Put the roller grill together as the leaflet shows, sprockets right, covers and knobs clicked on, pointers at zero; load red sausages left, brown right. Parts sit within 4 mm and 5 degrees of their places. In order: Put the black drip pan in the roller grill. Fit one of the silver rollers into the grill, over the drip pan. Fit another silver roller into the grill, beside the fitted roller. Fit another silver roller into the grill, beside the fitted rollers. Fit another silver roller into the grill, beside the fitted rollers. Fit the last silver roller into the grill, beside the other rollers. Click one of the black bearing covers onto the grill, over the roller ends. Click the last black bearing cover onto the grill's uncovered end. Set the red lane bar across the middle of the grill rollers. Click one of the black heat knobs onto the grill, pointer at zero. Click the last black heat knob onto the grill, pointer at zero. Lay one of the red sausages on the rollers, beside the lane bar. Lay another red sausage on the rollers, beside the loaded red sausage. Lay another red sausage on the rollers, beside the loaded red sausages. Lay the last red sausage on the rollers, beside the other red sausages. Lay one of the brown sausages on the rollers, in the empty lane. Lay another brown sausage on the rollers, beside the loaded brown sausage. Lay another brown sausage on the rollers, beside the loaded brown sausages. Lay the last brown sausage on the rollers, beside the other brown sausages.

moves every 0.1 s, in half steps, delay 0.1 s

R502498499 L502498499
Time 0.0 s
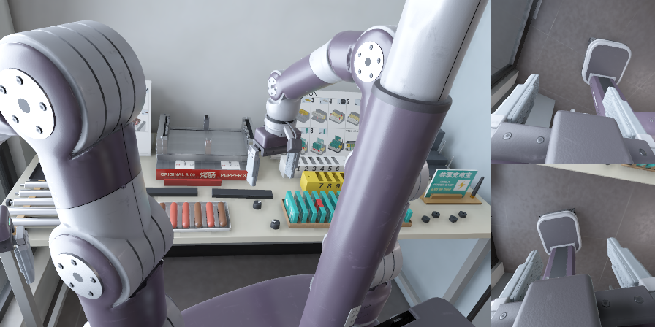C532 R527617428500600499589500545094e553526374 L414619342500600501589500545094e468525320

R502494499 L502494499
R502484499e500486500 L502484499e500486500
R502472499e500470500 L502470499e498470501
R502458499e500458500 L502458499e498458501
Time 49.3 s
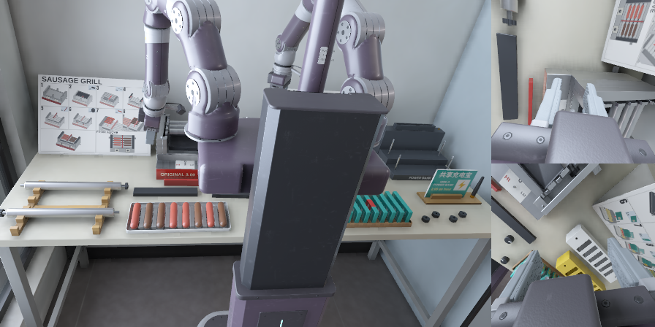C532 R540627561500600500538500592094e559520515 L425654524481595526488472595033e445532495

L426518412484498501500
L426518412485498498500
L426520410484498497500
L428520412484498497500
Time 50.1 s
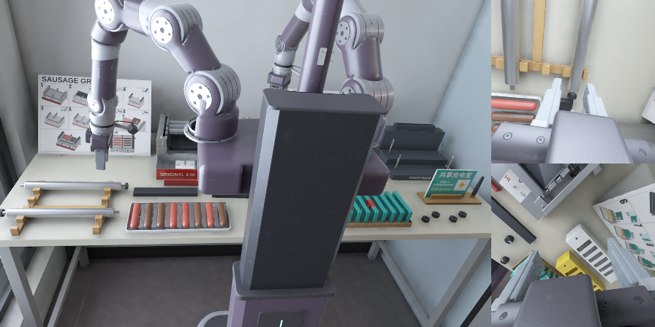C532 R540627561500600500538500592094e559520515 L394662490486599507486492599033e424542474

L430518411493500490500
L431518413494498489500
L432518417495498491500
L435516420495500491500
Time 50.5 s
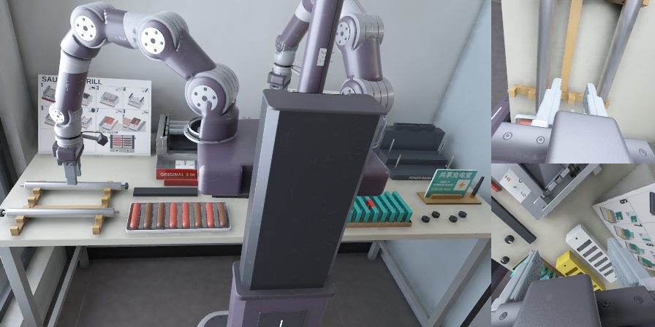C532 R540626561500600500538500592094e559520515 L379667472494600502486497599033e416551462

L448512435498500492500
L463510451498500494500
L480504471
L494500487
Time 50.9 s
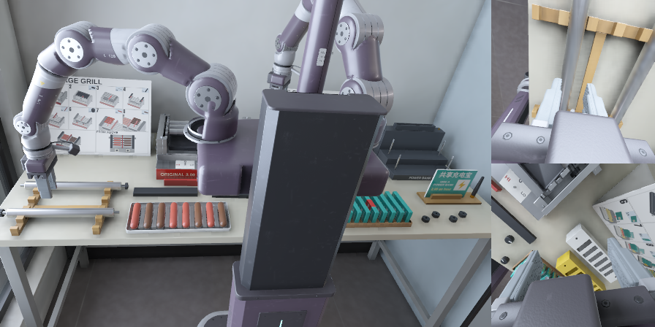C532 R540626561500600500538500592094e559520515 L369670460500600501486499599033e412558455

hold
hold
L502528499
L502558499499500503500
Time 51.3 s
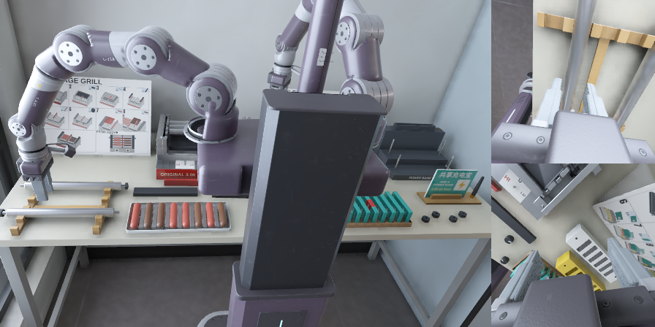C532 R540627561500600500538500592094e559520515 L368670460500600501486499599033e412560455

L504572499
L502562499
L504548499
L504536499
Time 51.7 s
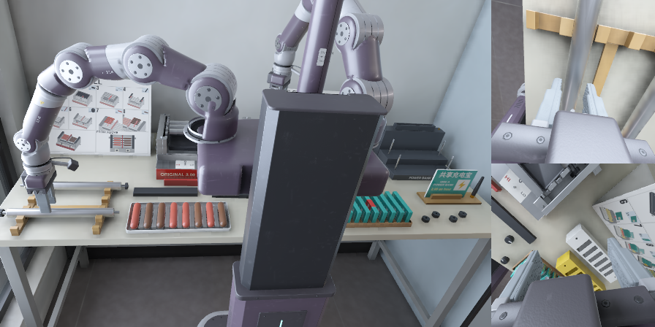C532 R540626561500600500538500592094e559520515 L368684460499600500486500599033e410572456

L503520497
hold
hold
hold
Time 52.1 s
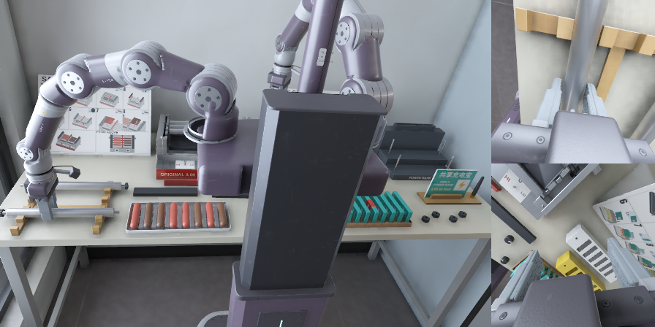C532 R540626561500600500538500592094e559520515 L368688460499600500486500599033e410575456

L502498499500500500467
hold
hold
hold
hold
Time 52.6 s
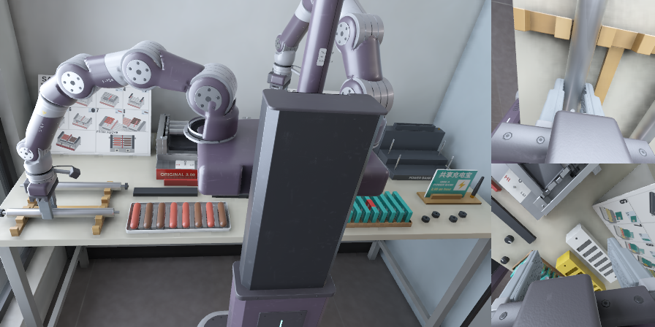C532 R540627561500600500538500592094e559520515 L368688460499600500486500599027e410575456

hold
L502470499
L504446501
L517442514501512502500
L534456527501524502500
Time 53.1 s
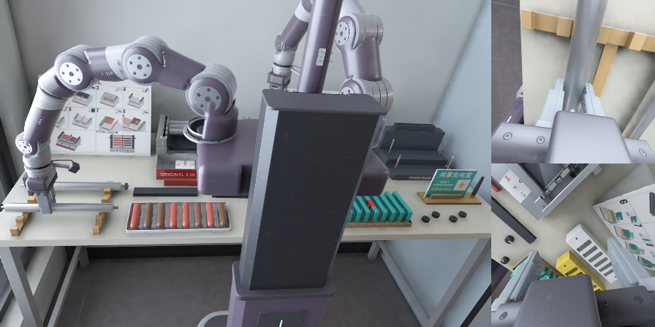C532 R540626561500600500538500592094e559520515 L369680461498600500489500599027e411566457

L543468537501532504500
L547472542501538504500
L549476543499540504500
L550476545500538506500
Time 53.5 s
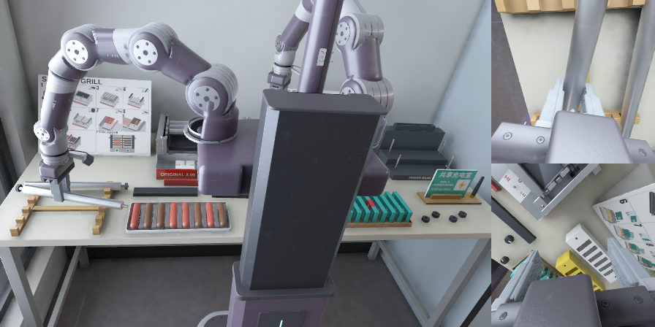C532 R540627561500600500538500592094e559520515 L378675469494600501515500599027e415556462

L552476544502538506500
L551476543501538504500
L551476543499540504500
L552476544500538506500
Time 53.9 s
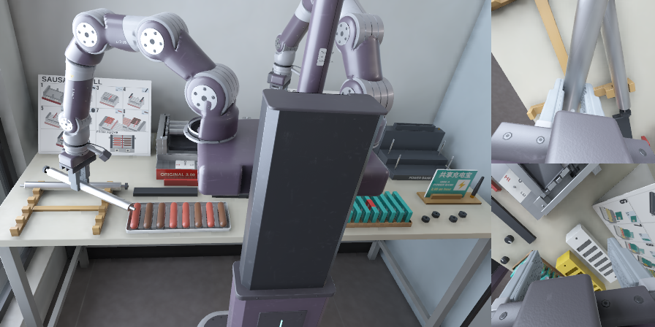C532 R540626561500600500538500592094e559520515 L389671479489599503542502591027e420549469

L552476544500538506500
L552478544500538506500
L550478545500538506500
L550476545500538506500
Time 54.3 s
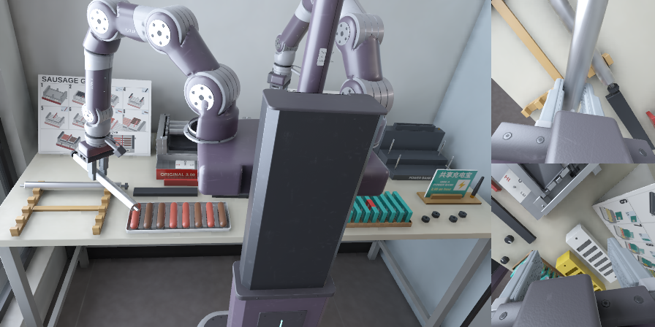C532 R540627561500600500538500592094e559520515 L399666488485599506566505575027e426543476

Re498500501 L552476546500538506500e521474540
L552476546500538506500
L552478546500538506500
L552478546502540506500
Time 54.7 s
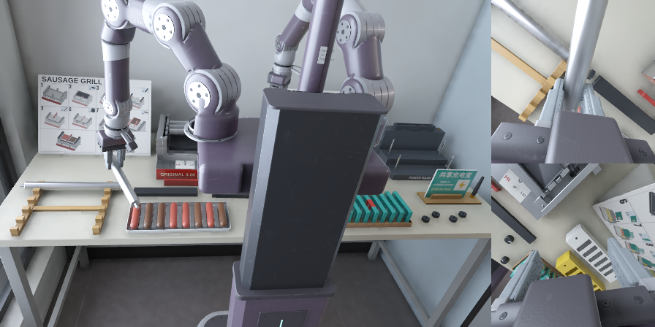C532 R540627561500600500538500592094e559520515 L410662498482598511584509554027e432538484

L552476544502538506500
L552476544502538506500
L552476546500538508500
L552478544500538508500
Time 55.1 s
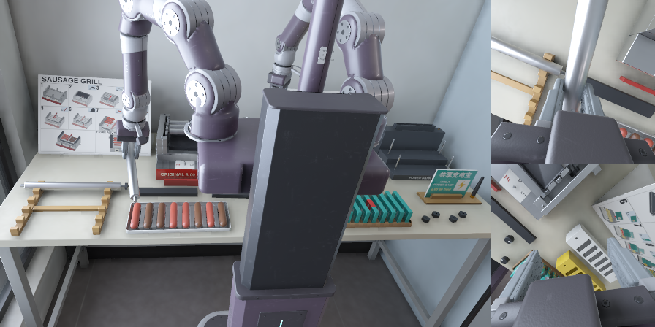C532 R540626561500600500538500592094e559520515 L421658508481597516595514528027e441534490

L552478544502538508500
L552476544502538508500
L550478547502538508500
L552482546500538508500
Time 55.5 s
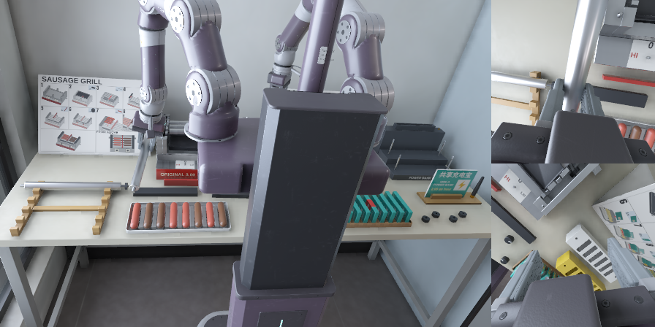C532 R540627561500600500538500592094e558520515 L431653517480595523598520501027e450530495

L552484544500538508500
L552486544502538508500
L552486546502538508500
L552486546503538510500
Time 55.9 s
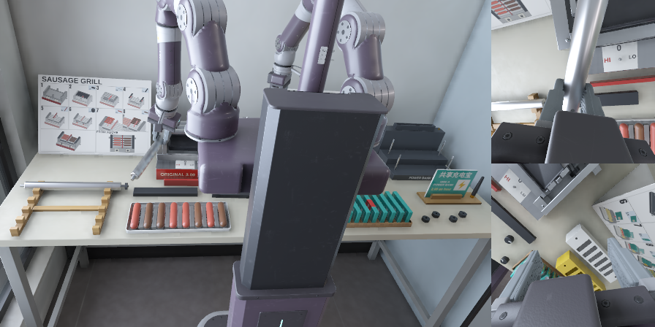C532 R540627561500600500538500592094e558520515 L442651527481594529593526475027e459529499

L552486544503536510500
L552486544503536510500
L552486546503538510500
L552486546503538510500
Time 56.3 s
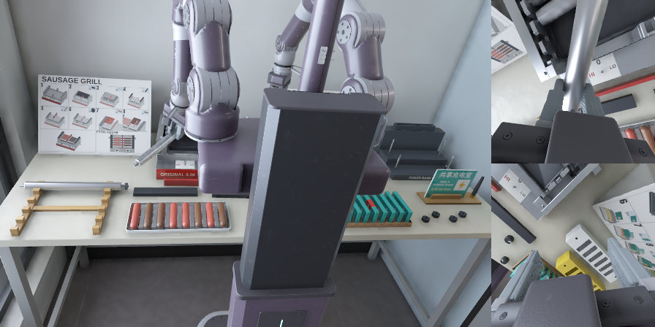C532 R540627561500600500538500592094e558520515 L453649536483592535581533452027e467528503

L552486546503536510500
L550484545503536510500
L552486544504536511500
L552486544504536511500
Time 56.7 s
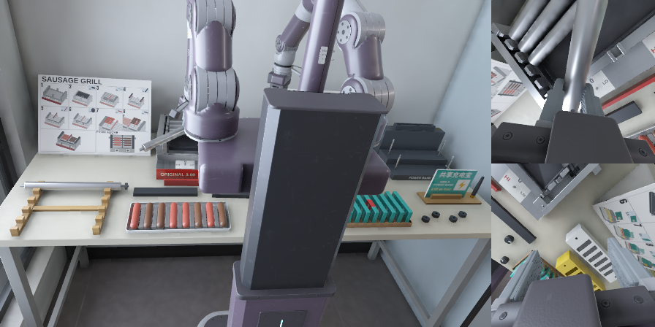C532 R540627561500600500538500592094e558520515 L464646546486590541562540433027e475527506

L552486544504536511500
L552488544504536511500
L552496544504536513500
L550502545506536513500
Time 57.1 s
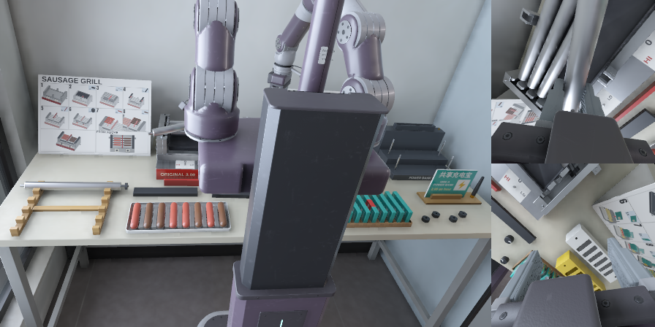C532 R540626561500600500538500592094e559520515 L475645555489588546539546420027e483528508

L549510543506534513500
L548516539504532513500
L536522528503524510500
L524526516504516505500
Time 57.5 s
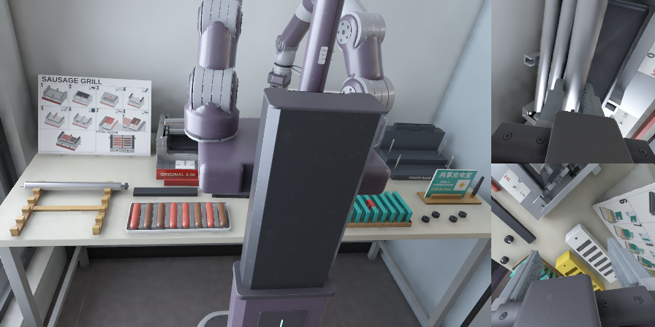C532 R540627561500600500538500592094e559520515 L485649564492586551516551416027e488533513

L510518505
L503504501
hold
hold
hold
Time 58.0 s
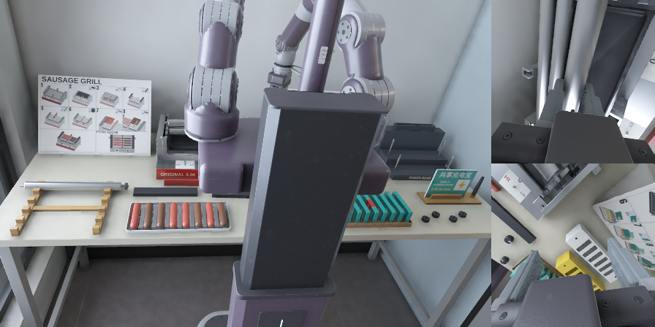C532 R540627561500600500538500592094e559520515 L486651565494585552513552416027e489536514

hold
L499498498
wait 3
L501518496501500502500
L501540496
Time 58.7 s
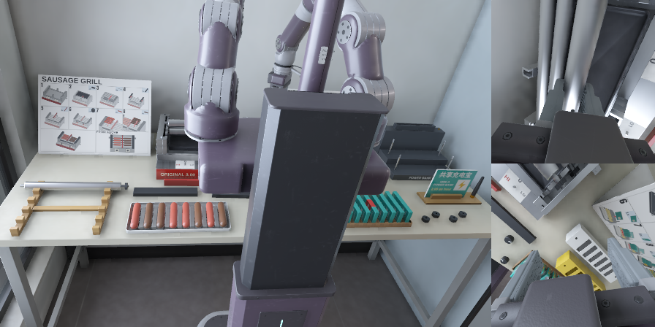C532 R540626561500600500538500592094e559520515 L486653565493585552513552416027e489537515

L499552498
L499550498
L501542496
L501532496
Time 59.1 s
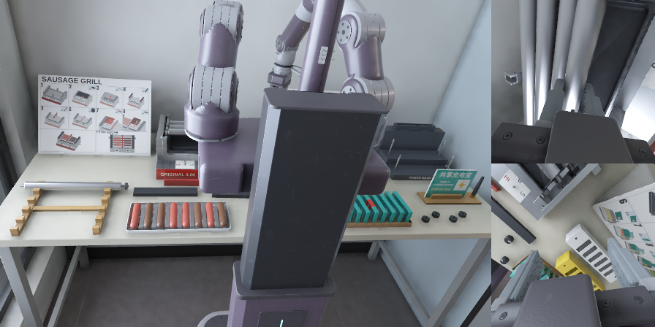C532 R540627561500600500538500592094e559520515 L486664565493585552512552416027e489547518

L501516496
hold
L501498497
hold
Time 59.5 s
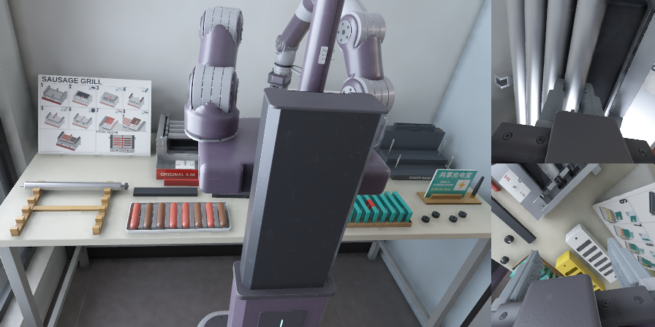C532 R540627561500600500538500592094e559520515 L486666565493585552512552416027e489550519

L499498498500500500510
L499498498500500500506
hold
L501500497
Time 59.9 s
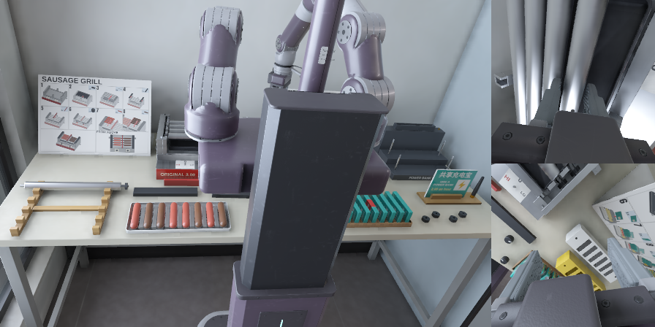C532 R540627561500600500538500592094e559520515 L486666565493585552512552416033e489550519

L501496496
L502476487
L504450480
L497424478498500501500
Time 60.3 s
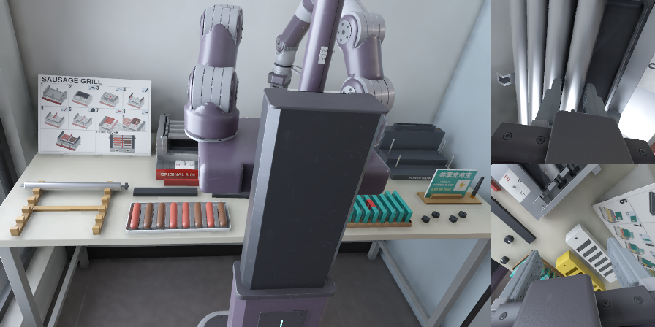C532 R540627561500600500538500592094e559520515 L486661563493585552512553416033e490545517

L483414478496500501500
L452436467491498505500
L422472451485496507500
L404494442483496507500
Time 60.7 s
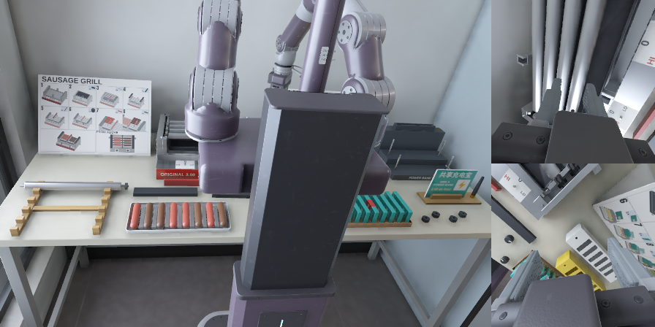C532 R540626561500600500538500592094e559520515 L477649556490588547512548413033e483532511

L399500438482496508500
L400500435482498508500
L401502433483498505500
L402506434482498504500
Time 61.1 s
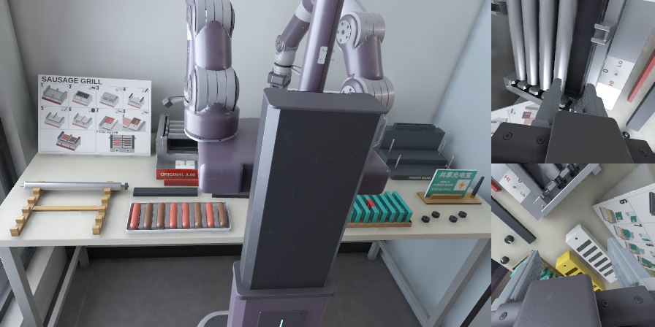C532 R540627561500600500538500592094e559520515 L456649544486592536511538408033e469529506

L404510434482496504500
L402512436482496502500
L402514436484498501500
L404516436484498501500
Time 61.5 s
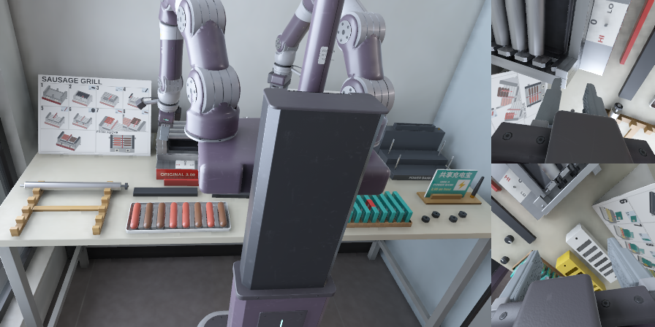C532 R540627561500600500538500592094e559520515 L436652531485596524512526404033e454530501

L406518433483498499500
L409522438484500497500
L414526439486500496500
L413528435488498495500
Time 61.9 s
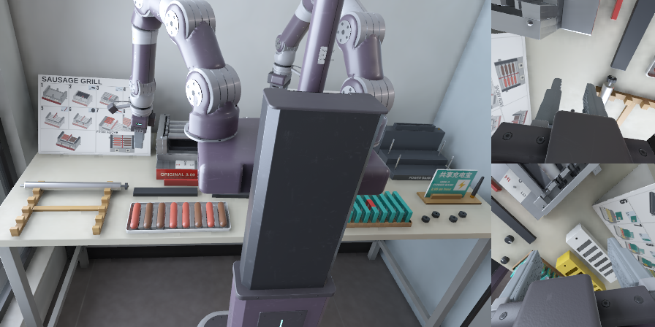C532 R540626561500600500538500592094e559520515 L417657520487598513513515402033e441535495

L409528432488498495500
L407528433489500493500
L409528437489500493500
L411528438491498492500
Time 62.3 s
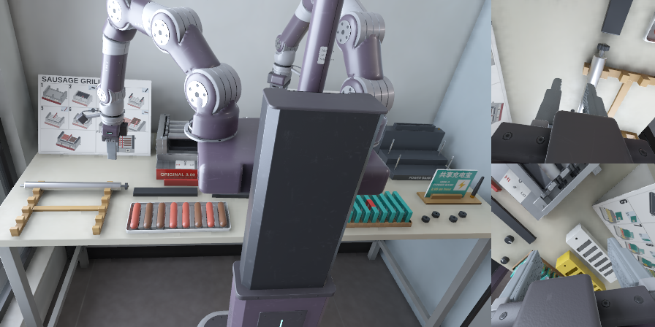C532 R540626561500600500538500592094e559520515 L397663507492600506514507401033e427544487

L414528441491498490500
L427522449493500492500
L446516461496500495500
L469508476497500499500
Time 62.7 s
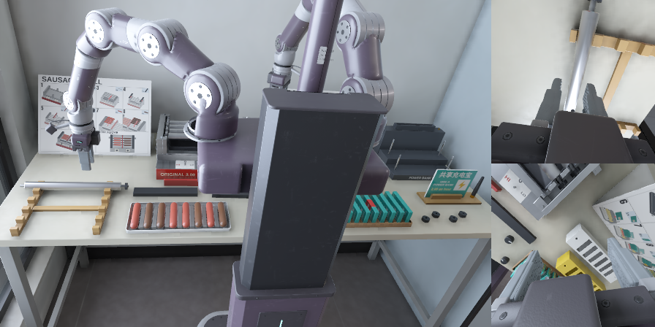C532 R540626561500600500538500592094e559520515 L382668498499600501514501401033e418554480

L490502488
hold
hold
L502530499
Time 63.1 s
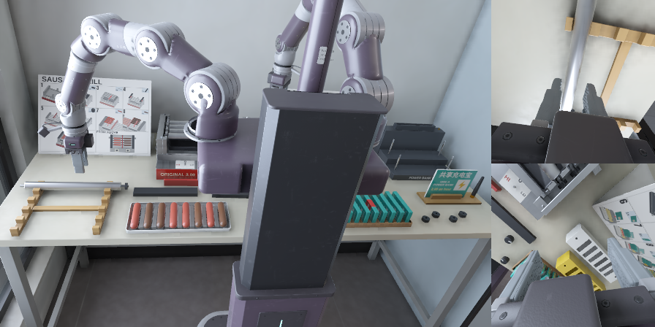C532 R540627561500600500538500592094e559520515 L380669497499600500514500401033e418555480

L504560499500498500500
L506572498
L504564499
L504552499
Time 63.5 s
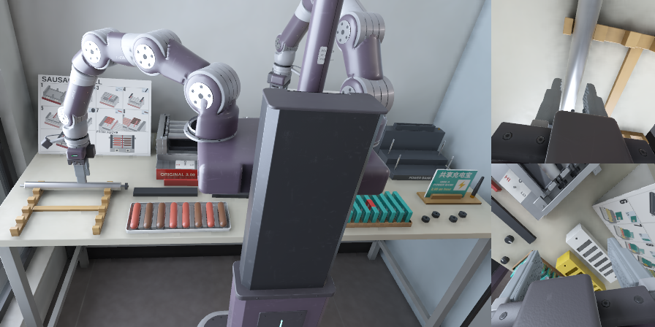C532 R540626561500600500538500592094e559520515 L380682497500600500515500401033e416567480

L503536497
L501518497
hold
L502498499
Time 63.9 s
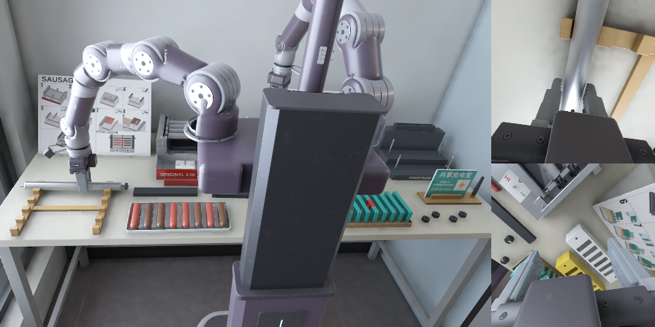C532 R540626561500600500538500592094e559520515 L380688497499600500515500401033e416572480

L504498499501500502467
hold
hold
hold
hold
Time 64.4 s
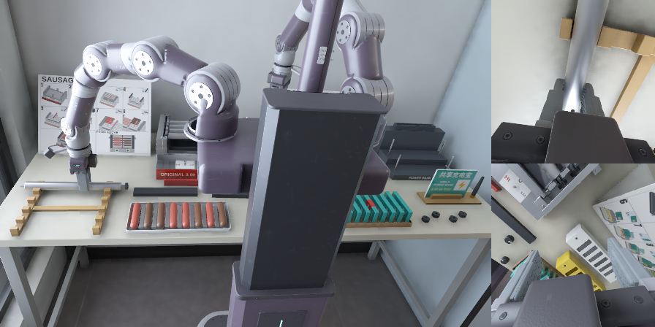C532 R540626561500600500538500592094e559520515 L381688496499600500515500401027e416572480

L501496497500500500500
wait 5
L504496499
hold
hold
hold
L502470499
L504444501
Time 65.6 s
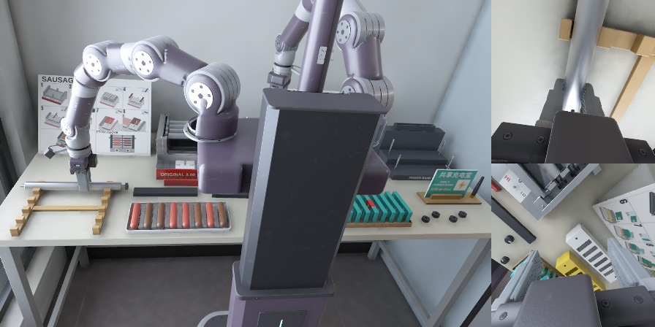C532 R540627561500600500538500592094e559520515 L381687496499600500515500401027e416570480

L525434513503500503500
L550436526504500507500
L571440538505500509500
L581444546507500508500
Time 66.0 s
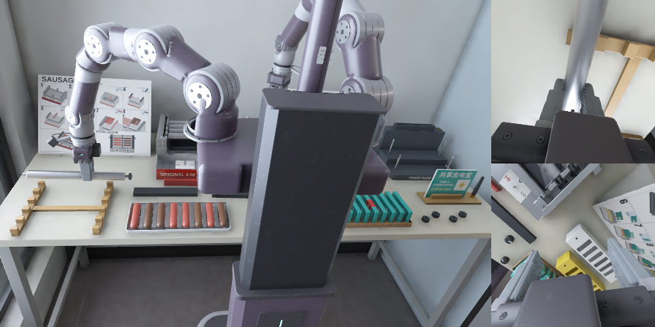C532 R540626561500600500538500592094e559520515 L387675500495600503515503401027e421554484

L586448548507500508500
L589448550509502508500
L589450550511502507500
L588450548511500507500
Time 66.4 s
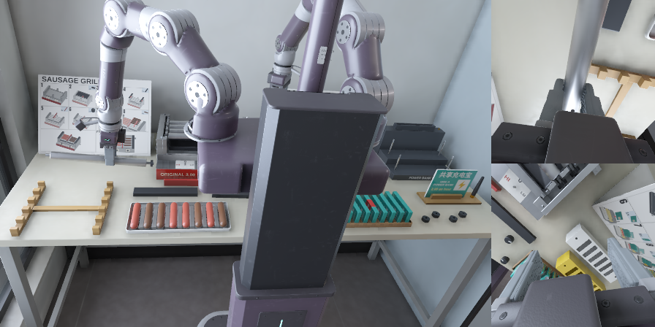C532 R540627561500600500538500592094e559520515 L405664510488599508514510402027e433541491

L591450549512500505500
Re500504500 L590448553512502505500e565452532
L593448555513502502500
L593450557515502502500
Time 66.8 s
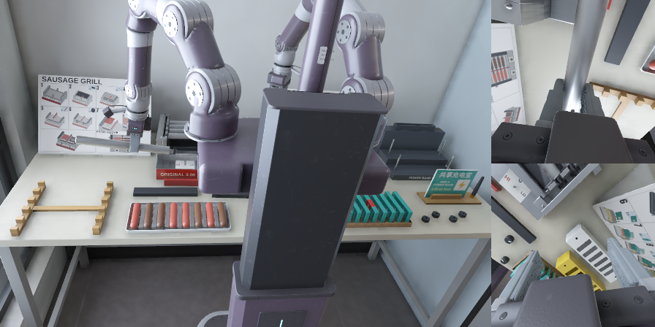C532 R540626561500600500538500592094e559520515 L423654520484597517514519403027e447530497

L597456553515502502500
L597462553515502502500
L599474555517502501500
L602484556518502498500
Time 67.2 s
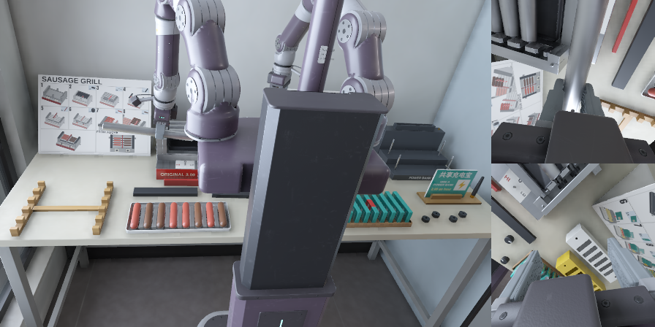C532 R540626561500600500538500592094e559521515 L443646531483595527513529405027e462524501

L602494556518504496500
L602498558518504496500
L604504557519504494500
L603506555518504492500
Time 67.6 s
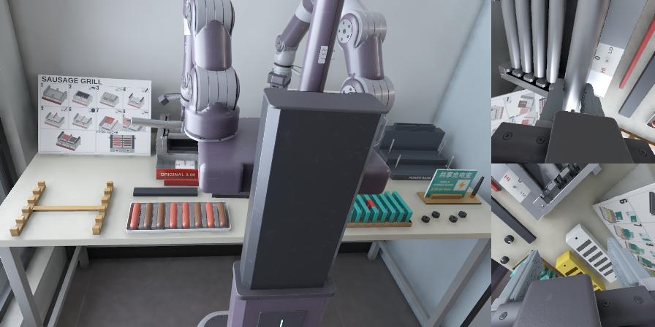C532 R540627561500600500538500592094e559521515 L464645543485591539512541409027e477526507

L601508554518504492500
L595508550518504492500
L572516536513504494500
L543522522507504496500
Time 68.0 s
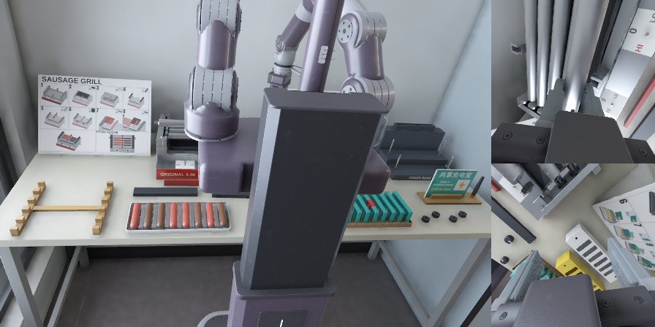C532 R540627561500600500538500592094e559520515 L484648554491586550513551415027e489531511

L519516509
L506506500
L501498497502500499500
hold
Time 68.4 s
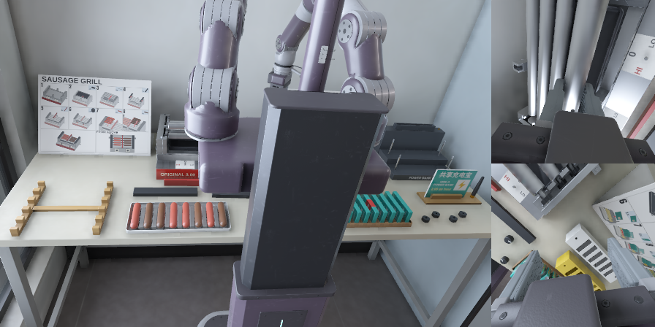C532 R540627561500600500538500592094e559520515 L487651556493586551512552415027e491534512

hold
hold
hold
L500498500
hold
